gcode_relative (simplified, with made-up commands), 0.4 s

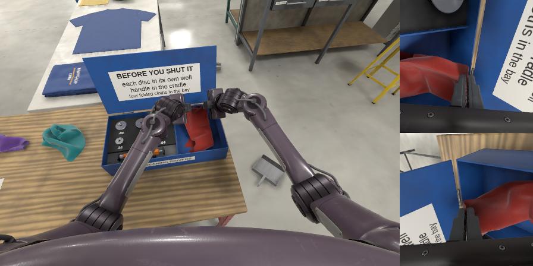R 660 -27 160, 56 38 -74, -76 -13 -64, 2. L 645 62 159, 66 -17 -73, 75 13 64, 2. Base. Head 0 56. Camera 128 -1 750, 55 0 -83, 0 -100 0

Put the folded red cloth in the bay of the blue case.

T1 G91 G1 X28.5 Y4.3 Z-21.7 A-0.8 B3.1 C-0.4 S3.7
T2 G91 G1 X28.0 Y5.0 Z-21.7 A-0.7 B3.5 C0.0 S3.0
